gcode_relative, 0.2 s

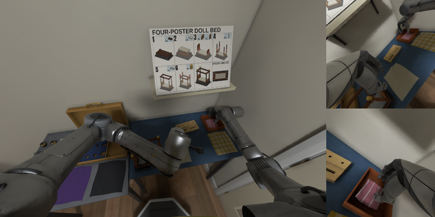R 693 -458 77, 6 0 -100, 99 12 6, 46, tips 14 20 134, 26 82 135, 7 82 135, -11 43 71. L 414 -105 233, -1 0 -100, -98 20 1, 32, tips 15 -26 134, 26 -75 135, 6 -75 135, -11 -43 72. Base. Head -4 45. Camera 137 -8 784, 70 -5 -71, -7 -100 0

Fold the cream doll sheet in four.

T1 G91 G1 X-11.9 Y3.3 Z10.3 A0.0 B0.2 C0.0 S39.7
T1 M100 (thumb) 0.3 0.5 -0.2
T1 M100 (index) 0.0 -2.5 0.0
T1 M100 (middle) 0.0 -2.4 0.0
T1 M100 (ring) 0.0 1.0 -0.1
T2 G91 G1 X0.0 Y0.0 Z0.0 A0.0 B0.0 C0.0 S32.6
